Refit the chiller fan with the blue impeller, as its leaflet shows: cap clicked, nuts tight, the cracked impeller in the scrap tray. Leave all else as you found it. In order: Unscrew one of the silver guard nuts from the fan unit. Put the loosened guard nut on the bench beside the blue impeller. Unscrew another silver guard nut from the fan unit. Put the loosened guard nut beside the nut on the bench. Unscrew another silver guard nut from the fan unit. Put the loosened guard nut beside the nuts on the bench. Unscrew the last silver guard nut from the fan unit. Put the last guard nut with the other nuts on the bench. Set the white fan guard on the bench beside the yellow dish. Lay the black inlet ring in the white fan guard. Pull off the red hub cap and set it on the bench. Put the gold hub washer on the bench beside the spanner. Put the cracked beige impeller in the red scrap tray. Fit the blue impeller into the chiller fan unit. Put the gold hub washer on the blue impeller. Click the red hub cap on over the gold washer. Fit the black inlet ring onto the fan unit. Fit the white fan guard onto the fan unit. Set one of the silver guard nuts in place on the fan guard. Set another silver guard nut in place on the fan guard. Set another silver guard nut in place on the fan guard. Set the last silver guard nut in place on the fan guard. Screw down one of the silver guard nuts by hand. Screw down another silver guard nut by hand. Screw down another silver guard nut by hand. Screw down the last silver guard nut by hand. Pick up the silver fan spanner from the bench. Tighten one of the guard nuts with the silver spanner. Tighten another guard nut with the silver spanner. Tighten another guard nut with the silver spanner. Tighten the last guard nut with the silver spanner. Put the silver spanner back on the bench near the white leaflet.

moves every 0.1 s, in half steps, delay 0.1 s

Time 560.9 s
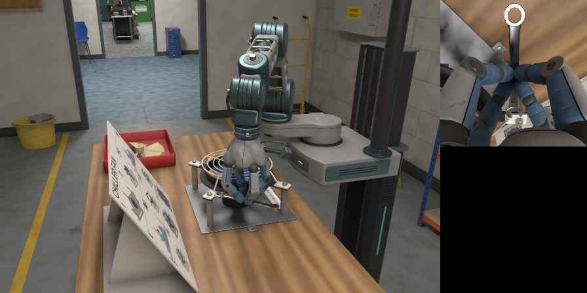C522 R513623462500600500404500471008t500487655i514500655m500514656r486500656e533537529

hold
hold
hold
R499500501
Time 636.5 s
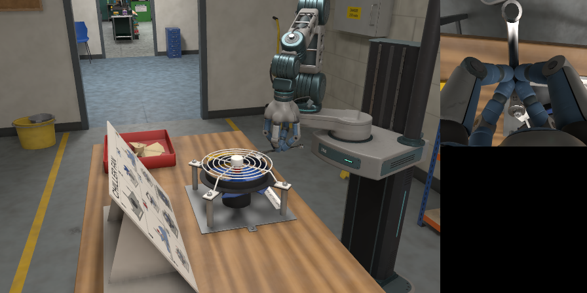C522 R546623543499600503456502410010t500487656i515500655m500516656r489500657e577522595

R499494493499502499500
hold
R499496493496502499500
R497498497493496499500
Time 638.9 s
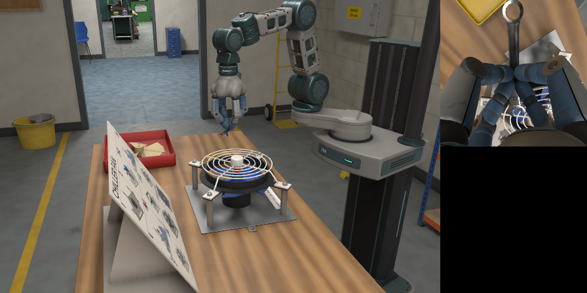C522 R498605546502600499550498413009t500487655i515500655m500516656r489500657e554527583

R380526495500450503500
R385538498500450503500
R405554495500448503500
R435564494500452503500
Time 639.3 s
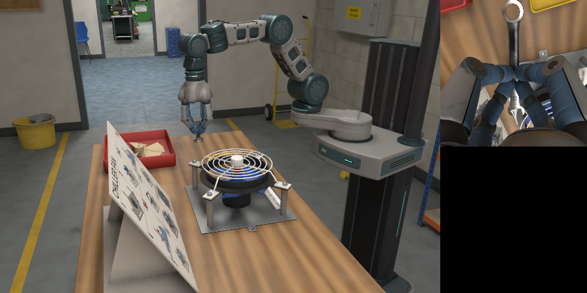C522 R474611545502600500579498438009t500487655i515500655m500516656r489500657e535540575

R467562498499470504500
R489552500
R500530500
hold
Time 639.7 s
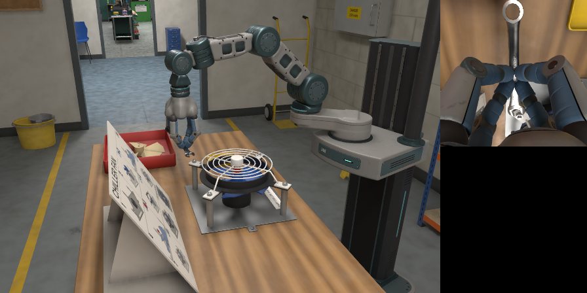C522 R467622545501600500589499453009t500487655i515500655m500516656r489500657e531544574

hold
hold
R508500500501512501500
R518500499501522501500
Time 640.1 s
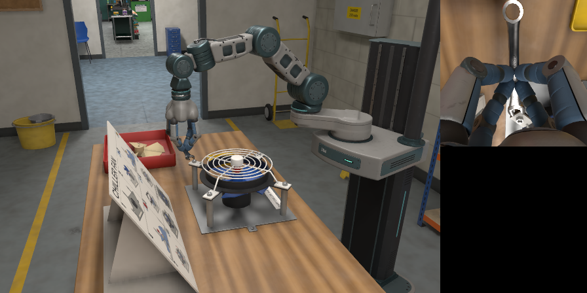C522 R467623545500600500588500452009t500487655i515500655m500516656r489500657e532543574

R517498494500516500500
R510498490
R506500486
R507500484
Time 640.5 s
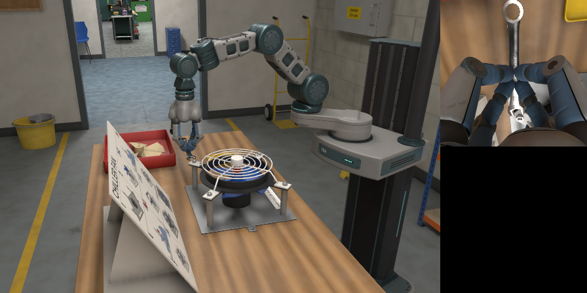C522 R470623543500600500583500444009t500487655i515500655m500516656r489500657e534542574

hold
R503500494
hold
hold
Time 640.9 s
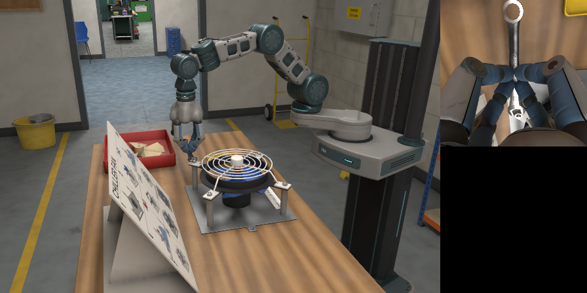C522 R471623542500600500583500445009t500487655i515500655m500516656r489500657e534542573

hold
R504500496500504500500
R511500494500510500500
R517500494500520500500
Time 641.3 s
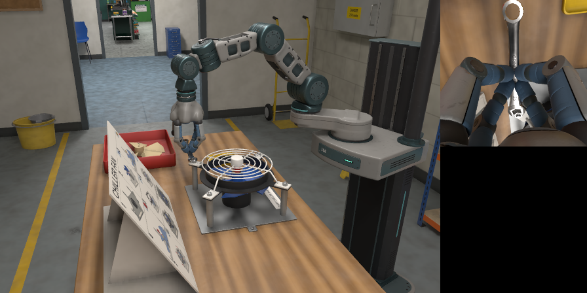C522 R472623541500600500581500442009t500487655i515500655m500516656r489500657e535541573

R523500500500532500500
R534500500500550500500
R544498496500566500500
R548498492500572500500
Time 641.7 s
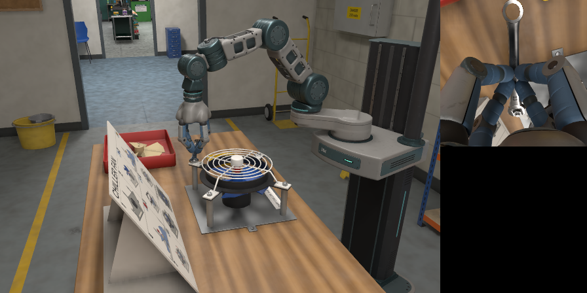C522 R479623541499600500556500417009t500487655i515500655m500516656r489500657e540537575

R548498483501574499500
R545498478500574497500e524486499
R540500472499570499500e520492497
R524500479499544499500
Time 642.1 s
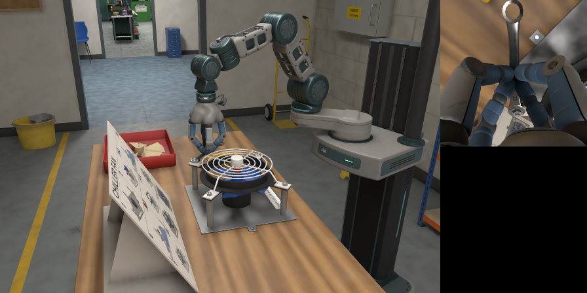C522 R489623537499600500506500400009t500487655i515500655m500516656r489500657e546534575

hold
hold
R501498496499500499500
hold
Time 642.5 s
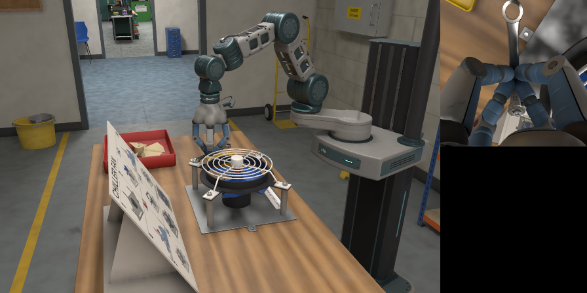C522 R490623537499600500499500400009t500487655i515500655m500516656r489500657e546533574

hold
R499500501499496499500
R499500504499494499500
R497498511500490500500
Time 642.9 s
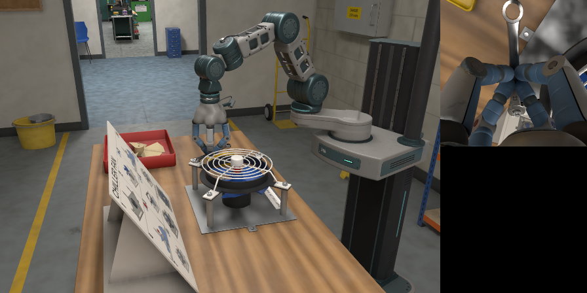C522 R490623537500600500500500400009t500487655i515500655m500516656r489500657e546533574

R497496517501486499500
R498496527500484497500
R494498531499478499500
R471500539500452500500
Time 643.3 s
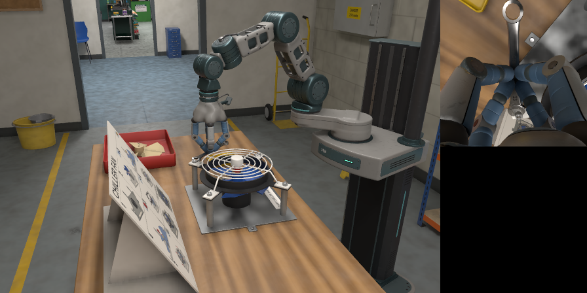C522 R489623542500600500513500401009t500487655i515500655m500516656r489500657e546533577

R445500538500426500500
R426500525500412500500
R424500508500410500500
R422500490500408500500
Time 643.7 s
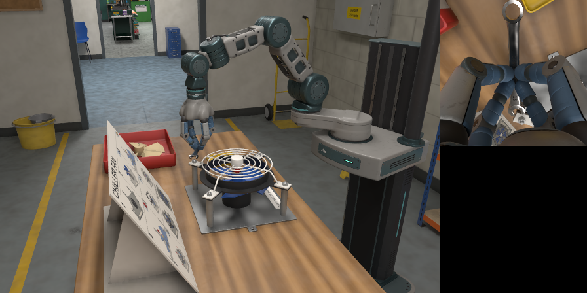C522 R477623547501600500561500420009t500487655i515500655m500516656r489500657e540537578

R429500480500414503500
R456500484500446503500
hold
R500498497
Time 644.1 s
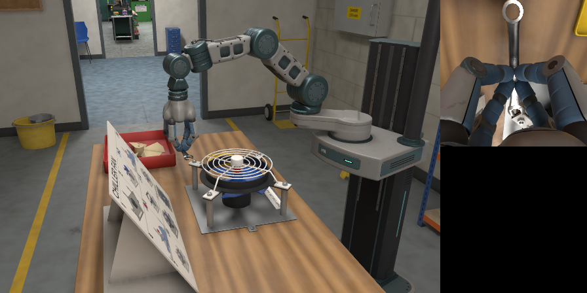C522 R465623544501600500591500459009t500487655i515500655m500516656r489500657e530545573

hold
hold
hold
R508498500500506500500
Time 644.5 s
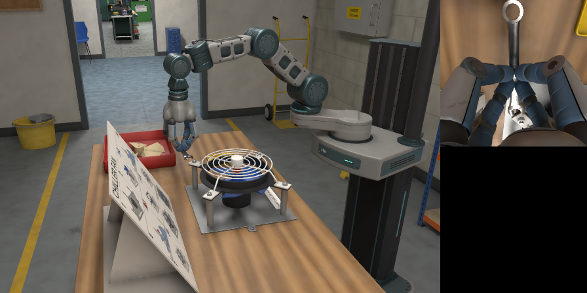C522 R465623544500600500591500458009t500487655i515500655m500516656r489500657e530545573

R516498496500512500500
R514498492
R511498489
R510500487
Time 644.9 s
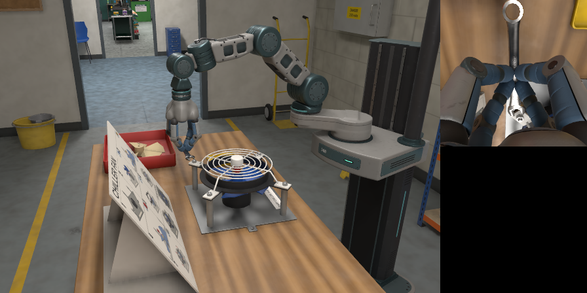C522 R468623543500600500589500454009t500487655i515500655m500516656r489500657e532544573

R510500487
hold
R503498494
hold
hold
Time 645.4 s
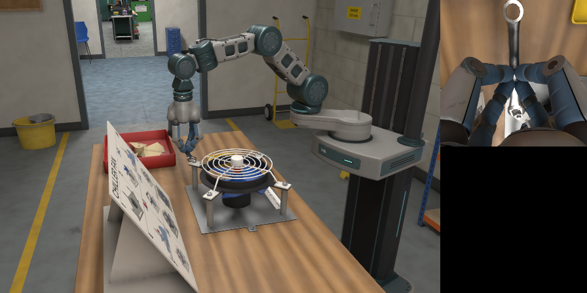C522 R469623542500600500588500453009t500487655i515500655m500516656r489500657e533543572

R507500493500502500500
R513500490500508500500
R520500492499514499500
R526502492499520499500
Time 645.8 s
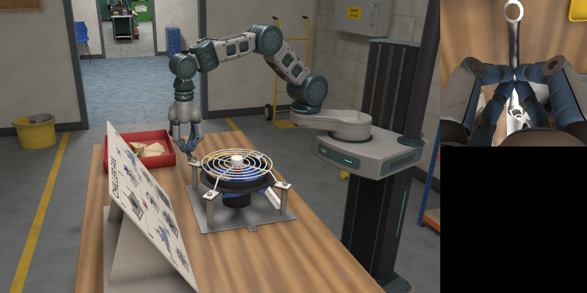C522 R470623542500600501586501448009t500488655i515500655m500516656r489500657e533542572

R542500492500542500500e527484513
R558494488500564500500
R564494482500574500500
R561496474499574499500
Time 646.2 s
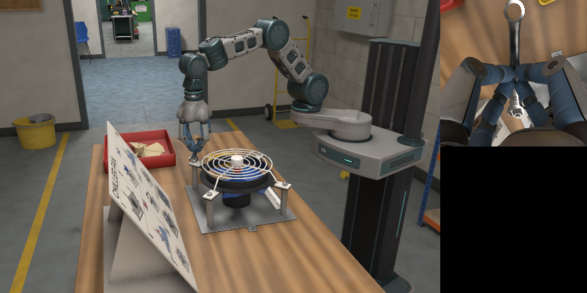C522 R480623543499600501553501415009t500488655i515500655m500516656r489500657e541537576

R557498464499574499500
R548498455499568499500
R530498462499542499500
R513504482
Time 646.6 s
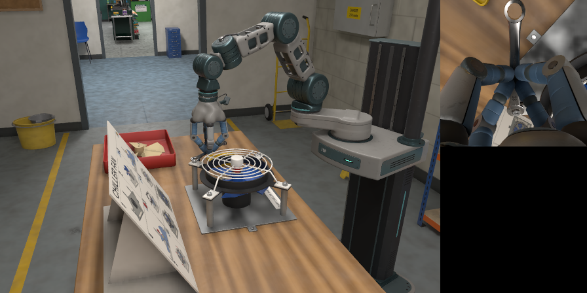C522 R489622537499600501507501400009t500488655i515500655m500516656r489500657e546533574

hold
hold
R507496496
R507496496
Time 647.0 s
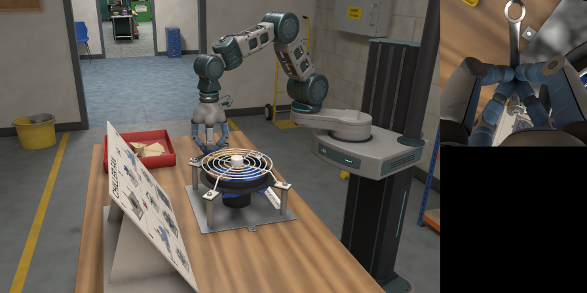C522 R489623537499600500506501400009t500488655i515500655m500516656r489500657e546533574

R509500494499496499500
R509500494499496499500
hold
R506504497500496497500
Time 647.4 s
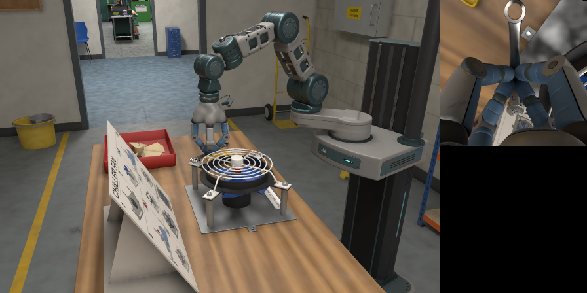C522 R489622537499600500506500400009t500488655i515500655m500516656r489500657e546533575

R504502501500502497500
R503502509
R498500516501492499500
R500500525501486499500
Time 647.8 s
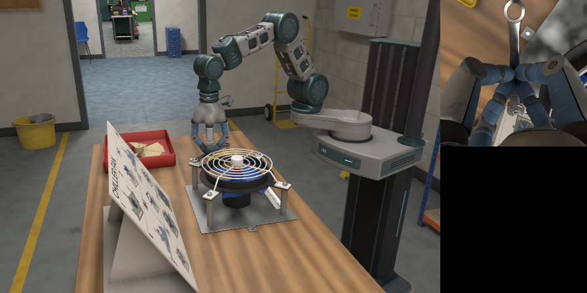C522 R489623537500600500505500400009t500488655i515500655m500516656r489500657e546533575

R498498530500484500500
R483494537500466500500
R456494541500438500500
R433502532500418500500
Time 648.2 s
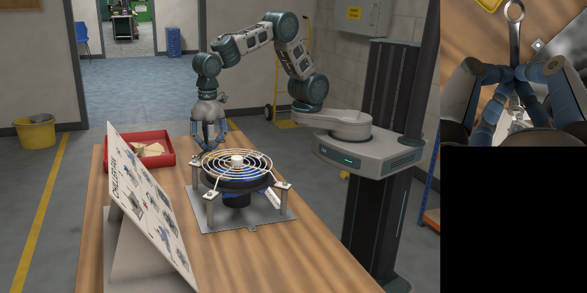C522 R485622545500600500533500406009t500488655i515500655m500516656r489500657e544534579

R424506514500410500500
R422504495500408500500
R422500481500408500500
R442500478500428503500
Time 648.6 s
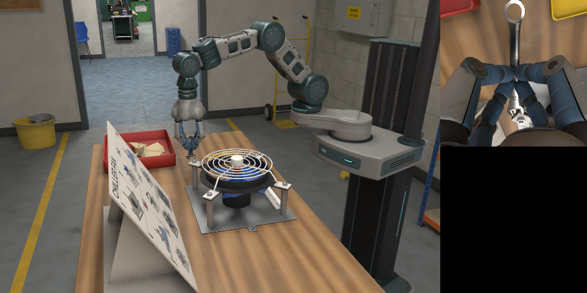C522 R468623546501600500585499447009t500488655i515500655m500516656r489500657e532543575

R472500486500464503500
hold
hold
hold
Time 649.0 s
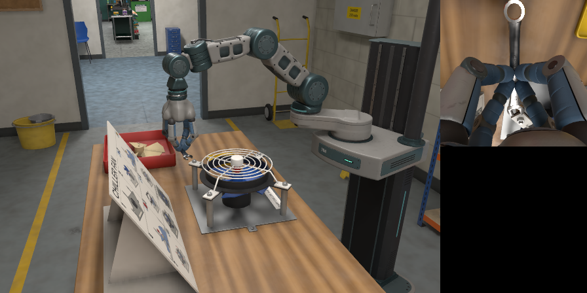C522 R465623544500600500592500461009t500488655i515500655m500516656r489500657e530545573

R510500496500506500500
R520498492501510501500e514494506
R518498490e513496504
R511500489500502500500e507496499
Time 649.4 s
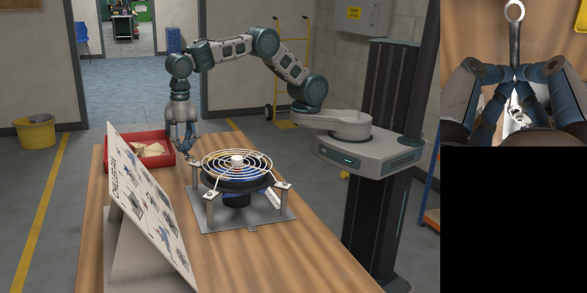C522 R467623543500600501590501457009t500488655i515500655m500516656r489500657e531545573

R507502487
R509500486
hold
R504498493
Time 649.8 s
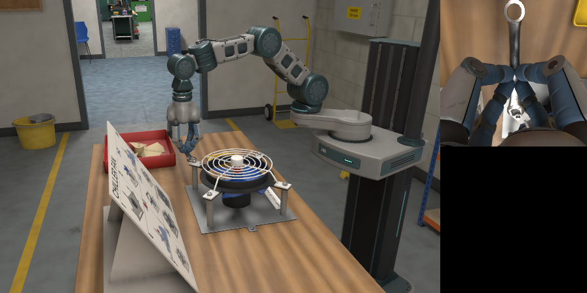C522 R469623541500600500590500457009t500488655i515500655m500516656r489500657e532544572

hold
hold
hold
hold
R506500497500504500500
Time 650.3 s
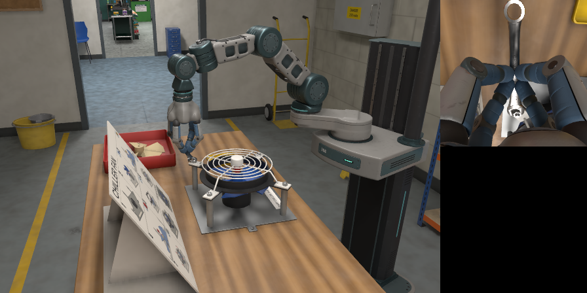C522 R469623540500600500590500457009t500488655i515500655m500516656r489500657e533544572

R511500497500510500500
R518500499500520500500
R523500500500530500500
R537500500500546500500
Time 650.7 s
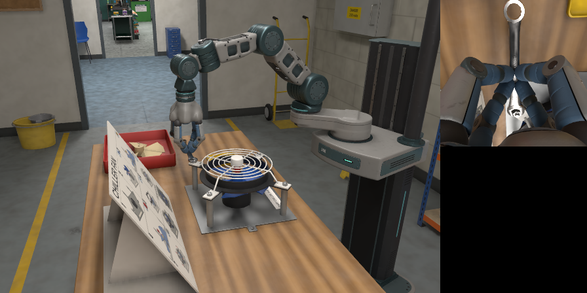C522 R471623541499600500585501447009t500488655i515500655m500516656r489500657e534543573

R548500498500562500500
R555500493499570499500
R554500486500568497500
R538500485500544497500
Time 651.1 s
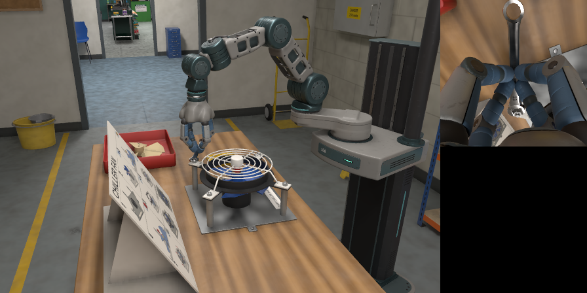C522 R481623541498600500549501413009t500488655i515500655m500516656r489500657e542536576

R520494486
hold
hold
hold
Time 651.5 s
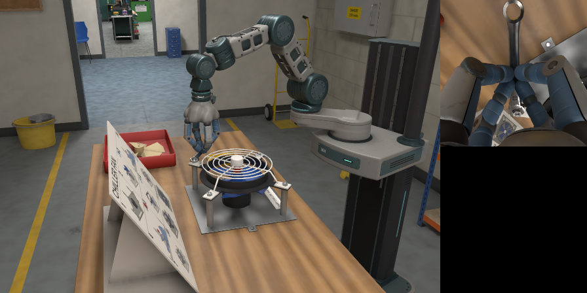C522 R483623541499600501542501409009t500488655i515500655m500516656r489500657e543535575

R533496476499536499500
R553502462499568499500
R544500465499552499500
hold
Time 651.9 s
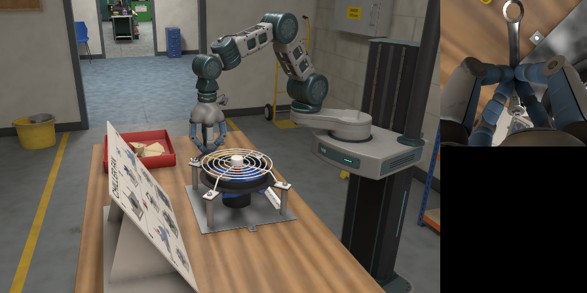C522 R488623538498600501510501401009t500488655i515500655m500516656r489500657e546533575

hold
hold
R501500493499490499500
R491500503499482499500
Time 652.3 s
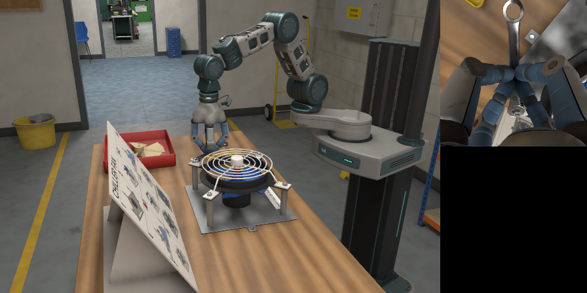C522 R489623538499600501510501400009t500488655i515500655m500516656r489500657e546533575

R489500508499478499500
R493498513500480497500
R497498523500482497500
R493494532499476499500
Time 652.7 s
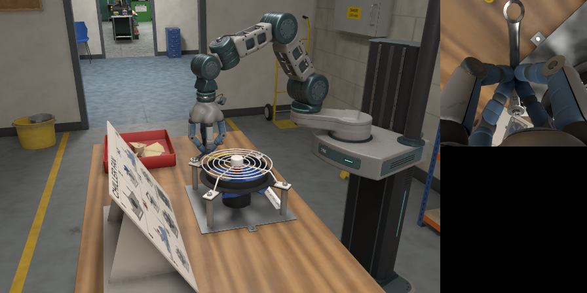C522 R486623541500600500524500403009t500488655i515500655m500516656r489500657e545534576

R467494538500450500500e484514521
R439496532500424500500
R425502515500412500500
R422502495500410500500
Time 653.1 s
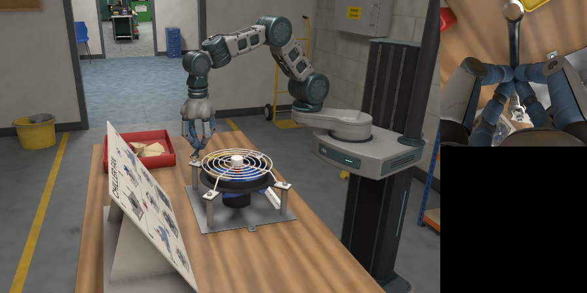C522 R476622547500600500567500425009t500488655i515500655m500516656r489500657e538539578

R425498478501408501500
R432498468501414501500
R459506476500446500500
R486506489499480501500
